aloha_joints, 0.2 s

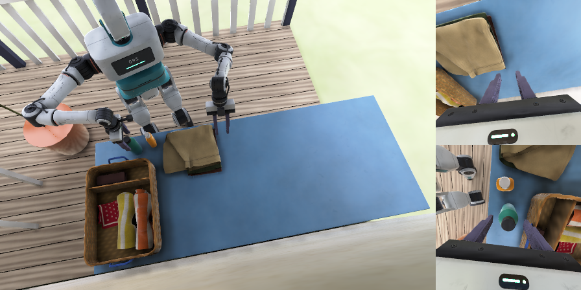R joints 105 51 -97 114 -80 91 -10, 411 -217 153, 0 0 -100, 95 -31 0, 87. L joints 82 38 -58 80 72 -90 14, 634 225 217, 39 -16 -90, 38 92 0, 42. Torso joints 329. Base. Camera 1082 -11 1296, -34 16 -93, 48 88 -3
[1.433, 0.664, -1.020, 1.399, 1.254, -1.579, 0.241, 0.33, 1.832, 0.898, -1.694, 1.986, -1.391, 1.584, -0.173, 0.68, 0.329, 0.000, 0.000, 0.000]

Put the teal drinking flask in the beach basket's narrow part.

[1.432, 0.664, -1.020, 1.400, 1.254, -1.579, 0.241, 0.33, 1.828, 0.900, -1.693, 1.988, -1.393, 1.582, -0.171, 0.68, 0.329, 0.000, 0.000, 0.000]
